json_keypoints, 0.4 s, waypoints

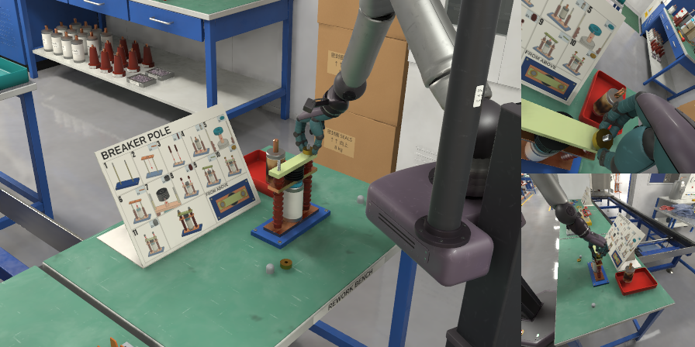R 580 46 1007, 0 0 -100, 97 23 0, 19, tips 11 29 123, 24 64 125, 6 63 124, -10 43 56, -22 42 51. Camera -733 795 1756, 80 -37 -48, -42 -91 1
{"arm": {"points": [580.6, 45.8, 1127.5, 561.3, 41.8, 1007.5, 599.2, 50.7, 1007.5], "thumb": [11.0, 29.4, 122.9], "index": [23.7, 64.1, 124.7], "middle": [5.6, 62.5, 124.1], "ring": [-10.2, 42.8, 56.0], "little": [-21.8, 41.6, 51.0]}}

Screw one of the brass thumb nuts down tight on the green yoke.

{"arm": {"points": [580.5, 47.3, 1128.0, 570.7, 53.7, 1008.0, 590.0, 41.2, 1007.9], "thumb": [20.9, 52.4, 114.9], "index": [21.7, 53.6, 120.7], "middle": [5.8, 53.7, 120.2], "ring": [-10.2, 43.7, 55.5], "little": [-21.4, 41.5, 51.1]}}
